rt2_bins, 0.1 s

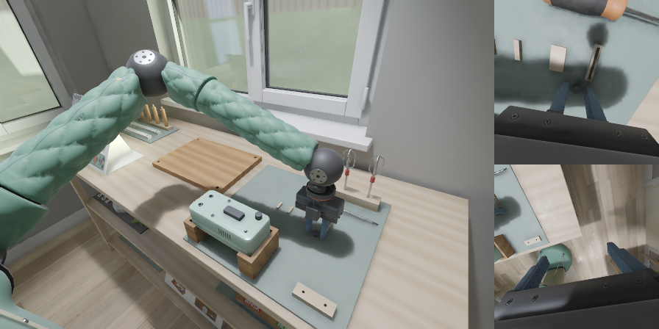R 564 -478 317, 0 0 -100, 0 -100 0, 110. L 707 -140 29, 0 -1 -100, 8 -100 1, 31. Base. Camera 263 -335 553, 60 59 -54, 67 -74 -7

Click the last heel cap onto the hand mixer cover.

0 128 128 128 128 128 128 0 128 128 127 128 128 128 184 128 128 128
